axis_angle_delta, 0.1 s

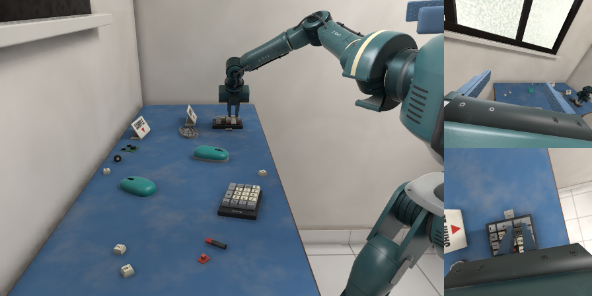R 86 -797 46, -21 -38 -90, -87 50 0, 16. L 428 96 431, 62 -78 -7, -78 -62 3, 110. Base. Camera 782 311 444, -46 -80 -38, -86 51 0

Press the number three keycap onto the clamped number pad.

right gripper: 3.1
left position: 0.0 0.0 0.0
